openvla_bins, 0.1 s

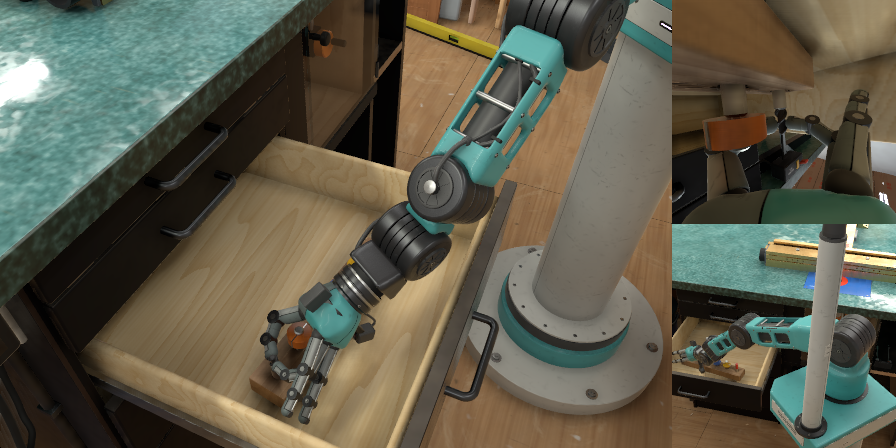R -78 171 700, -74 67 3, 50 58 -64, 7, tips 0 -14 107, 19 71 120, 0 8 109, -19 71 120. Camera 1223, -1 -71 -70

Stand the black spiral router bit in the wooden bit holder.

128 128 128 128 128 128 21 128 128 128 128 128 128 128 129 128 128 128 128
